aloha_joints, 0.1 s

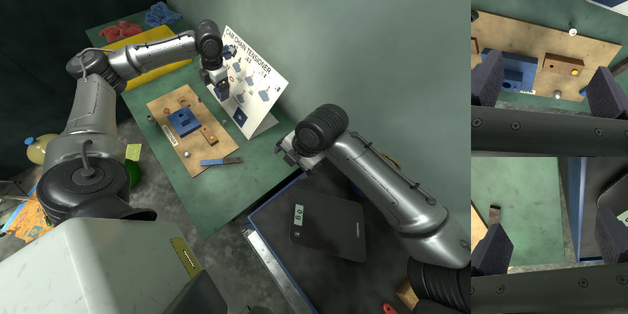R joints 85 6 -84 98 86 -96 91, 441 78 200, 0 0 -100, 0 -100 0, 94. L joints 55 76 -50 107 84 -98 28, 442 469 189, 0 0 -100, 0 -100 0, 94. Torso joints 372. Base. Camera 197 46 638, 25 31 -92, 78 -63 0
[0.957, 1.334, -0.874, 1.876, 1.470, -1.702, 0.487, 1.00, 1.487, 0.113, -1.467, 1.704, 1.500, -1.676, 1.584, 1.00, 0.372, 0.000, 0.000, 0.000]

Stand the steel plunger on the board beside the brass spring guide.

[0.956, 1.336, -0.874, 1.876, 1.470, -1.702, 0.485, 1.00, 1.486, 0.111, -1.467, 1.704, 1.499, -1.675, 1.586, 1.00, 0.372, -0.003, -0.049, 0.023]
